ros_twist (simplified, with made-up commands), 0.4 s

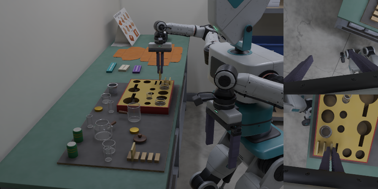R 215 -552 128, 4 9 -100, 88 -47 -1, 7. L 366 369 189, 0 0 -100, 0 -100 0, 128. Base. Camera 863 1138 802, -27 -87 -41, -95 31 -3

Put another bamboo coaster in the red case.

right_twist: {linear: {x: -0.011, y: -0.019, z: -0.041}, angular: {x: 0.00, y: 0.00, z: 0.00}}
right_gripper: {position: 0.004}
left_twist: {linear: {x: 0.000, y: 0.000, z: 0.000}, angular: {x: 0.00, y: 0.00, z: 0.00}}
left_gripper: {position: 0.128}
cmd_vel: {linear: {x: 0.000, y: 0.000}, angular: {z: 0.000}}
